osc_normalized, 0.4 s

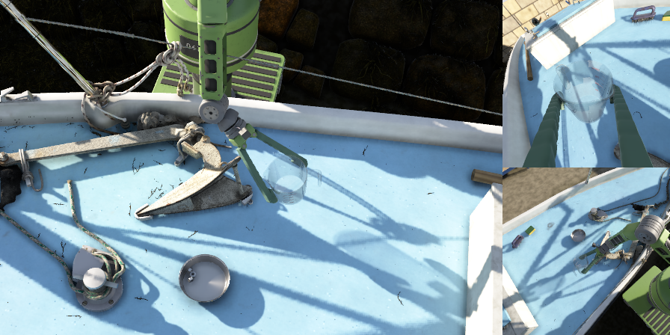R 664 399 158, 24 77 -59, 85 -46 -25, 122. Camera 1634 431 1747, -53 -8 -85, -22 97 5

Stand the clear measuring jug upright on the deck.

[-0.222, 0.063, -0.288, -0.120, -0.291, 0.210, -0.43]
